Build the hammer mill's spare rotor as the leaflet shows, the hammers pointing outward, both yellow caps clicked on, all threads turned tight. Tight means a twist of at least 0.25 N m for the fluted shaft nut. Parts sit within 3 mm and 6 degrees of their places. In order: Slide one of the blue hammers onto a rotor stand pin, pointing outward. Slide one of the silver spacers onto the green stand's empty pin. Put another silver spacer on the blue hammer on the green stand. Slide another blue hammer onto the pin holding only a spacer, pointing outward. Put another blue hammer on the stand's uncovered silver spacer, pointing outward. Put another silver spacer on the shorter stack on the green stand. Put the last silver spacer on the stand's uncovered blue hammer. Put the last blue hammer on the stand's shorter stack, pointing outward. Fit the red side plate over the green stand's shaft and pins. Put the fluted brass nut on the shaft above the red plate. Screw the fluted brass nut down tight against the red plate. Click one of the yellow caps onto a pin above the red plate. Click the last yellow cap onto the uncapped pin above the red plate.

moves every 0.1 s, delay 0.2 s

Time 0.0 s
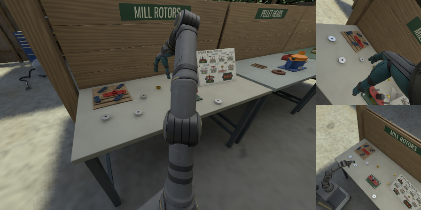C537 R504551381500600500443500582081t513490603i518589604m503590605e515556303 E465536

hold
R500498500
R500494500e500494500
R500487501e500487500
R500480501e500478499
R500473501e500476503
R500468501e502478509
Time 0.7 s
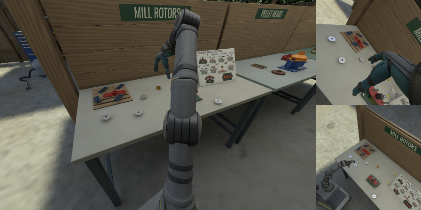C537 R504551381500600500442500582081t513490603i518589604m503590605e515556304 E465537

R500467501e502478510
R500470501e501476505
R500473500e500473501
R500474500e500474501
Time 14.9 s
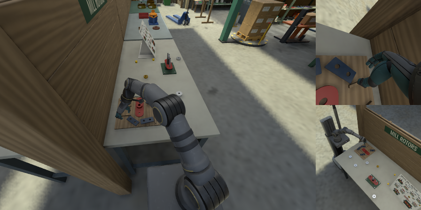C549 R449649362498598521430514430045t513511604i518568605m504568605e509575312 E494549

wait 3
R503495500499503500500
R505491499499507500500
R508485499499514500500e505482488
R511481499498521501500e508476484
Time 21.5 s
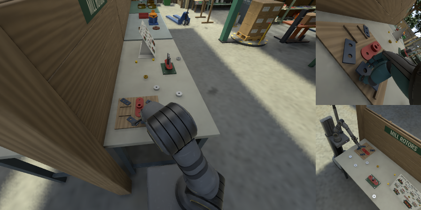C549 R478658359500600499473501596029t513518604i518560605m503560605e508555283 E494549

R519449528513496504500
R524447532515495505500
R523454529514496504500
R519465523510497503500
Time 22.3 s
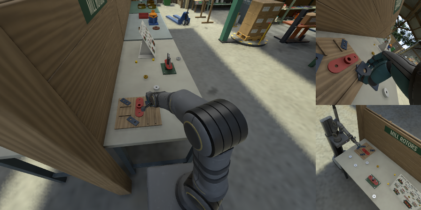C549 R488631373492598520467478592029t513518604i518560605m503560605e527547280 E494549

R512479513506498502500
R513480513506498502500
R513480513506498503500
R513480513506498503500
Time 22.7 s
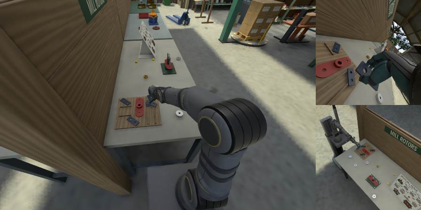C549 R492624378489596527465470589029t513518604i518559605m503560605e534547281 E494549

R513479513506498503500
R517473517508497504500
R525462523511495505500
R532453529513495506500
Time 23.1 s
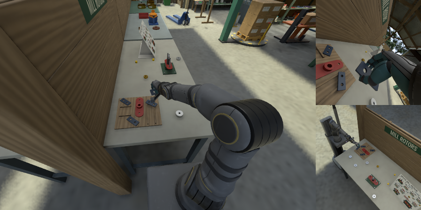C549 R496617383485593534464463586029t513518604i518559605m503560605e541547281 E494549

R536449529514495507500
R531457524512496506500
R524468517510497505500
R515481511506498503500t502531488m501488496
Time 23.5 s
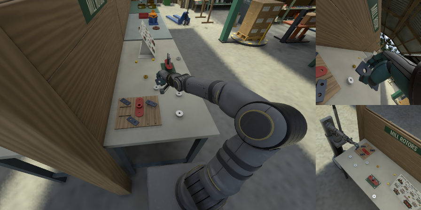C549 R504603391478587545462450578029t513518604i518559605m503560605e557551283 E494549

hold
hold
hold
hold
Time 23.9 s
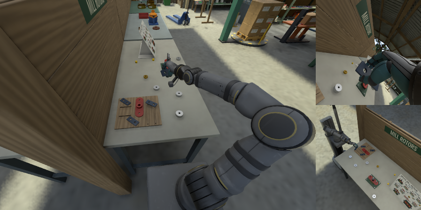C549 R511595396473581552462442572029t513518604i518559605m503560605e567556285 E494549

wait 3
R499500500
hold
R499500500
hold
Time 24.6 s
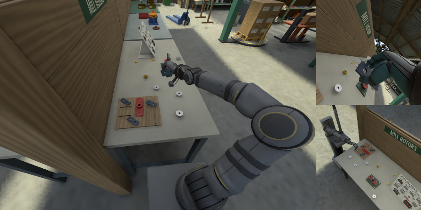C549 R511595396472581552462442572029t513518604i518559605m504560605e568556285 E494549

hold
B500499501
B500494506
B500487512
B499480519
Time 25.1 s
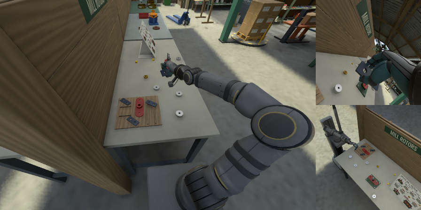C549 R510595396473581552462442572029t513518604i518559605m504560605e567556285 E494549

B499473526
B500466532
B500460538
B500454544
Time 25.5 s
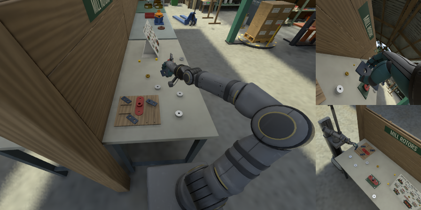C549 R510595396473581552462442572029t513518604i518559605m504560605e566556285 E494549

B500448550
B501443554
B501439559
R501500501 B501435563
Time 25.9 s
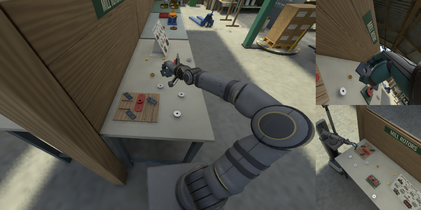C549 R510595396473581552462442572029t513518604i518559605m504560605e565556284 E494549

B501431567
B502428569
B502425571
B502423573
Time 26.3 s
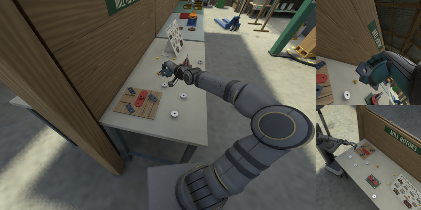C549 R510595396473581552462442572029t513518604i518559605m504560605e565556284 E494549

B502422575
B503422575
B503423575
B502423574
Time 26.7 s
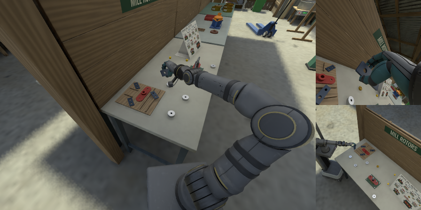C549 R510595397473581552462442572029t513518604i518559605m504560605e564556284 E494549

B502425572
Rt504531488 B502427570
B502430567
B501433564
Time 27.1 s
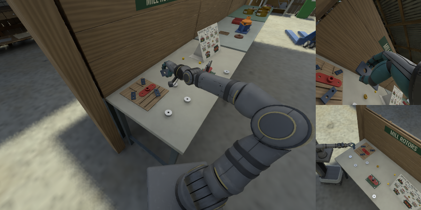C549 R510595397472581552463441572029t513518604i518559605m504560605e564556284 E494549

B501437561
B501441557
B500447551
B500452546
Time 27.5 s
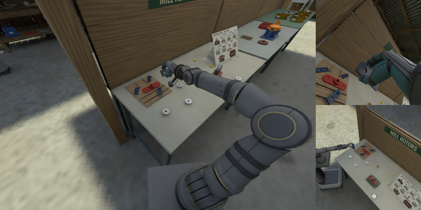C549 R510595396472581552462441572029t514518604i518559605m504560605e565556284 E494549

B500458540
B500464535
B500471528
B500477522
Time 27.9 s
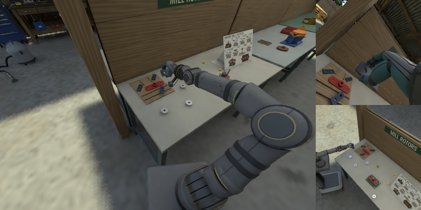C549 R510595396472581552463442572029t514518604i518559605m504560605e565556285 E494549

B499484515
B499492508
B500496503
B502492500
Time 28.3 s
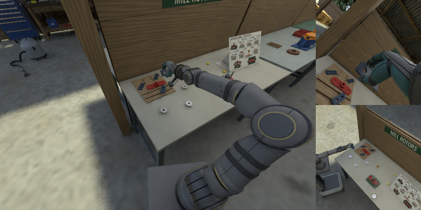C549 R510595396472581552463442572029t514518604i518559605m504560605e566556285 E494549

B505482500
B508471500
B510461500
B511453500
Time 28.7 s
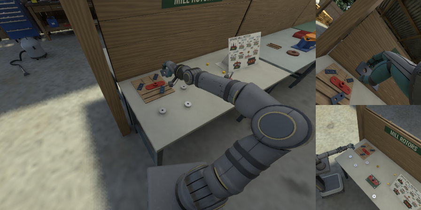C549 R511595396473581552462442572029t514518604i518559605m504560605e567556285 E494549

B513446500
B515440500
B517435500
B518431500
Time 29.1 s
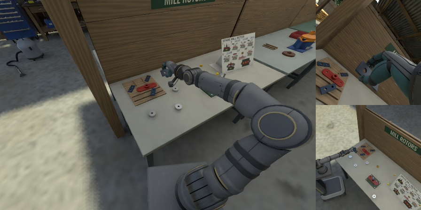C549 R510595397473581552462442572029t514518604i518559605m504560605e565556284 E494549

B518429500
B518429500
B517430500
Rt502531488 B517432500
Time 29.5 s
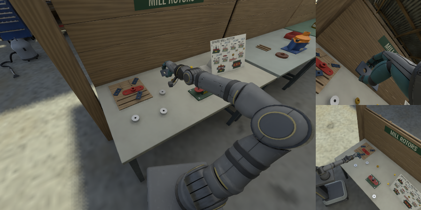C549 R510595396472581552462442572029t514518604i518559605m504560605e564556284 E494549

B516436500
B515441500
B513448500
B511456500
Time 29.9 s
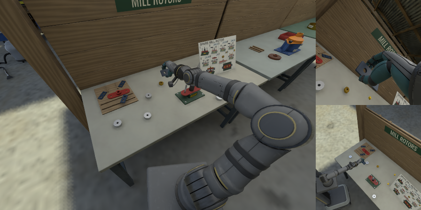C549 R510595396472581551463442572029t514518604i518559605m504560605e564556284 E494549

B509465500
B507474500
B504483500
hold
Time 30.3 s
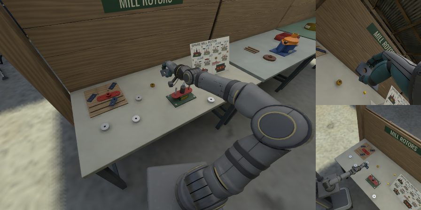C549 R510595396472581551463442572029t514518604i518559605m504560605e565556284 E494549

hold
hold
hold
hold
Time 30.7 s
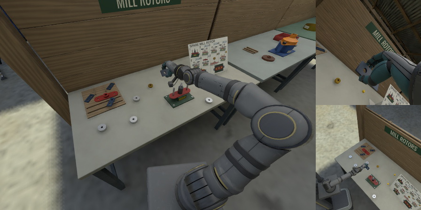C549 R510595396472581552462442572029t514518604i518559605m504560605e567556285 E494549

R502505502497500499500
R504511504494499497500
R508524508488499493500
R512535512482498490500
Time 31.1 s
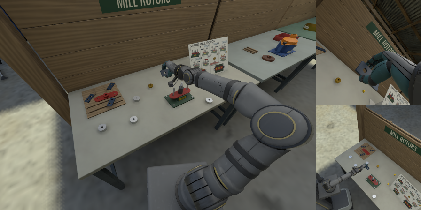C549 R510596397473582550462443573029t514518604i518559605m504560605e567556285 E494549

R514546515476498486500
R516552517473497485500
R516554517473497484500
R515552515475497486500
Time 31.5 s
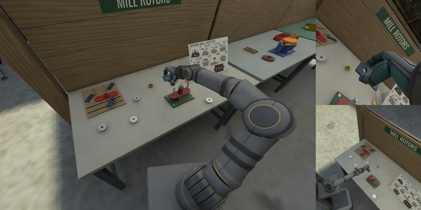C549 R515609400483594531455465582029t514518604i518559605m504560605e568560293 E494549

R511543511481498488500
R508533508487499492500
R504520504493500495500
R502511502
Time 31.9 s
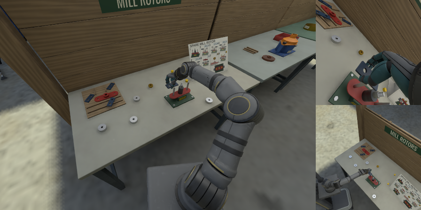C549 R520626404498600503449496586029t513518604i518559605m504560605e564569307 E494549

hold
R501500500
hold
hold
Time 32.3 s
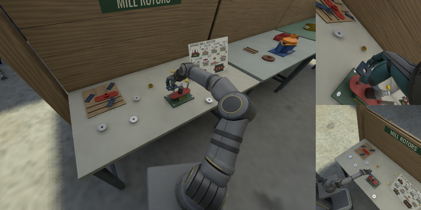C549 R521630405501600499449501586029t513518604i518559605m504560605e562572311 E494549

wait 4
R500498498501500499500
R499498497501500498500
R498498496502500498500
R498498497501500498500
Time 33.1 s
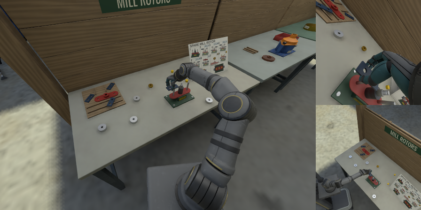C549 R521630404501600499449501586029t513518604i518559605m504560605e562571311 E494549

R499498498501500498500
hold
hold
hold
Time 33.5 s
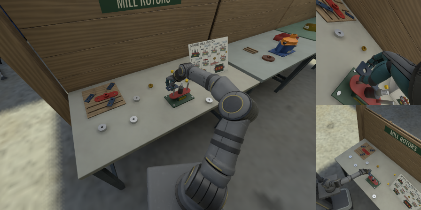C549 R520629403503600501449501586029t513518604i518559605m504560605e561570310 E494549

R500500500
R500501500501500499500
R500502500
R500504500
R500505500
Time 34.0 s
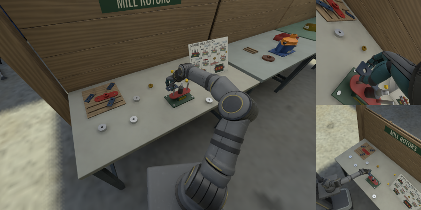C549 R520630403504600501449501586029t513518604i518559605m504560605e561569309 E494549

R500505500
R500505500
R500505499
R500505499
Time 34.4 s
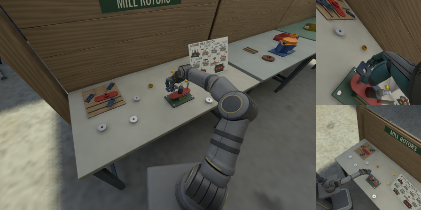C549 R520632403505600502449501586029t513518604i518559605m504560605e561569310 E494549

R500504500
R501503500
hold
hold
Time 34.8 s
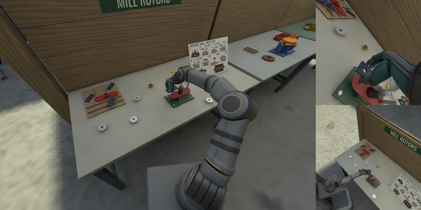C549 R520633403505600502449501586029t513518604i518559605m504560605e561570310 E494549

hold
R500501500
R500504500
R500508500
R500512500
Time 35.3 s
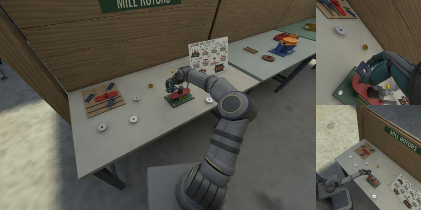C549 R520634403505600502449501586029t513518604i518559605m504560605e561570310 E494549

R500515500
R500516500
R501516500e503506504
R501516500e503507504
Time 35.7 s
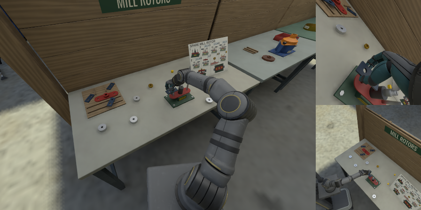C549 R520638403505600502449501586029t513518604i518559605m504560605e561571311 E494549

R501516500
R500516500
R500515500
R500515500
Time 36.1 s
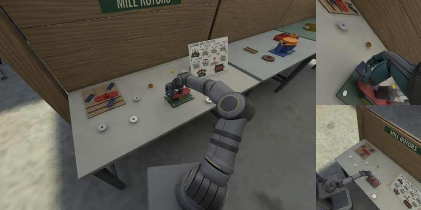C549 R520644403505600502449501586029t513518604i518559605m504560605e562573312 E494549

R501512499
R500509500
R500505500
hold
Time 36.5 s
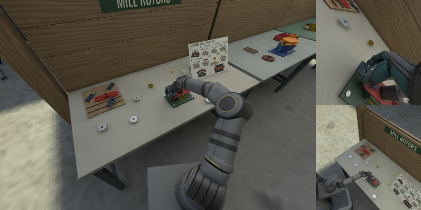C549 R520649403505600502449501586029t513518604i518559605m504560605e561575313 E494549

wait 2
Rt502524493i498484495m501491497
Rt500508498i499494499m500497499
Rt500499500i500501500m500501500
Rt500499500
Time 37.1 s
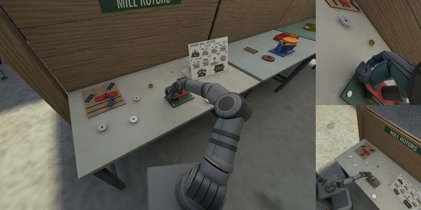C549 R520650403505600502449501586029t513518604i517560605m504560605e561575314 E494549

Rt500499500i501502500m500502500
Rt500499500i501502500m500502500
Rt500494500i500506500m500506500
Ri500506500
Rt500497500i499504500m500503500
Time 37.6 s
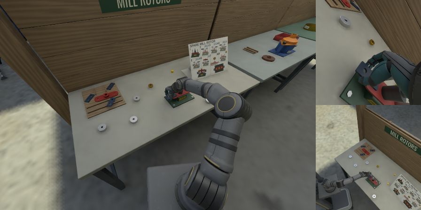C549 R520650403505600502449501586034t513515604i518562605m504562605e561575314 E494549

Ri500501500
Rt500501500
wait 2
R500496500t500495500i499505500m500506500
R501491500t500491500i499509500m500509500
R503479500500501500500
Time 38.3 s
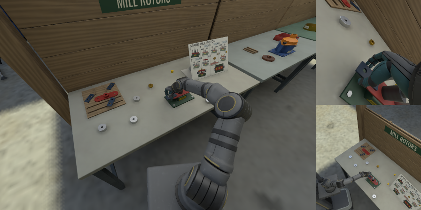C549 R520650403505600502449501586043t513511604i518567605m504567605e561575314 E494549

R507467500499503501500i500505500
R516454501498506503500
R527447501497510506500
R541444502497515509500
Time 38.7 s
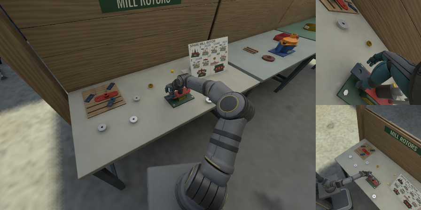C549 R521643403504600501450501587060t513503604i517576605m504575605e561573312 E494549

R553447502496519512500e518493481
R564456501496522514500e522497482
R572466500496525516500e524501483
R577478499497527518500
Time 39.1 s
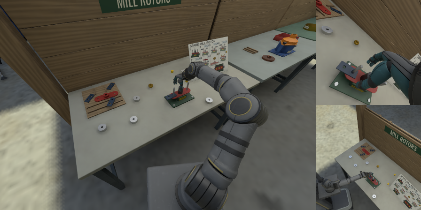C549 R535625404493600497467500594061t513503604i518576605m504576605e565569306 E494549

R580489498498528519500
R581501497500529519500
R580512496501529518500
R577523494502528517500
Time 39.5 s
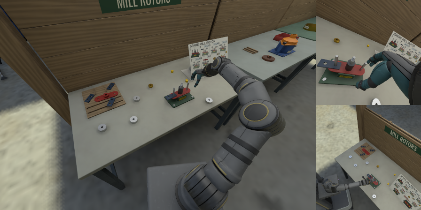C549 R560617404472596500498500600061t513503604i518576605m504576605e573570300 E494549

R573533493503526516500
R567544492504524514500
R560551493505522513500
R549556494505518510500e525534490
